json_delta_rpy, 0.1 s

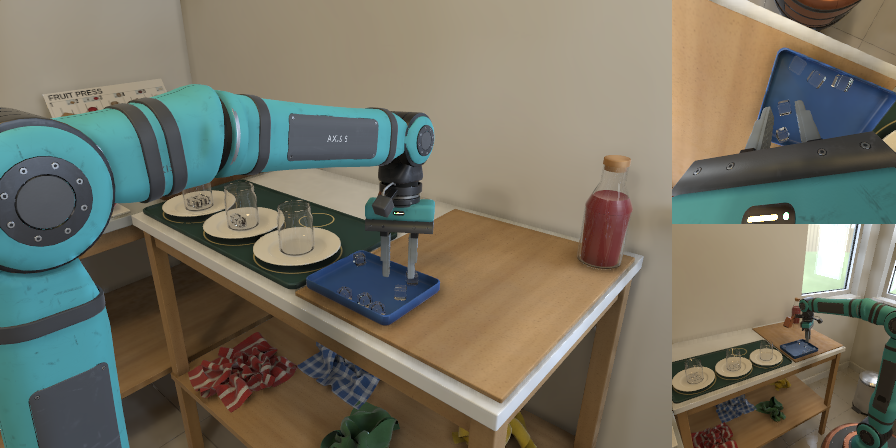R 609 -54 77, -11 -5 -99, -43 90 0, 31. Camera -60 -451 500, 72 57 -40, 61 -79 -4

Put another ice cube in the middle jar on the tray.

{"arm": {"position": {"x": 0.0, "y": 0.1, "z": -10.0}, "rotation": {"roll": 0.0, "pitch": 0.0, "yaw": 0.5}}}
